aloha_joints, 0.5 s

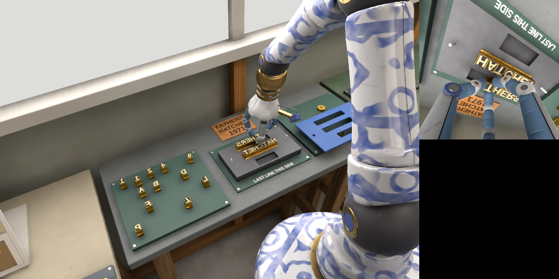R joints 45 28 11 114 1 36 -102, 420 -229 38, 9 6 -99, 42 90 10, 15, tips 0 -14 146, 15 7 146, -15 8 146. Torso joints 528. Base. Camera 89 346 665, 49 -53 -69, -78 -63 -6
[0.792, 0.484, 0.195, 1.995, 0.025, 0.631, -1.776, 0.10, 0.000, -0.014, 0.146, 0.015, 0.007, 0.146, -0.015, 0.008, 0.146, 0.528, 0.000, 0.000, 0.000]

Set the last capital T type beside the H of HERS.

[0.754, 0.535, 0.175, 1.925, -0.002, 0.711, -1.735, 0.00, 0.000, -0.012, 0.145, 0.012, 0.005, 0.145, -0.011, 0.006, 0.145, 0.528, 0.000, 0.000, 0.000]
